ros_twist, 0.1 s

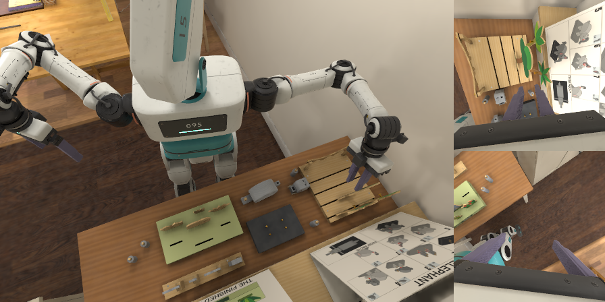R 130 -440 320, 0 0 -100, -48 -88 0, 128. L 355 531 231, 31 6 -95, 93 20 31, 30. Base. Camera 543 21 1008, -44 9 -90, 16 99 3

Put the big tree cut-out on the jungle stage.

right_twist: {linear: {x: 0.000, y: 0.000, z: 0.000}, angular: {x: 0.00, y: 0.00, z: 0.00}}
right_gripper: {position: 0.128}
left_twist: {linear: {x: -0.045, y: 0.205, z: -0.003}, angular: {x: 0.09, y: -0.22, z: -0.01}}
left_gripper: {position: 0.030}
cmd_vel: {linear: {x: 0.000, y: 0.000}, angular: {z: 0.00}}
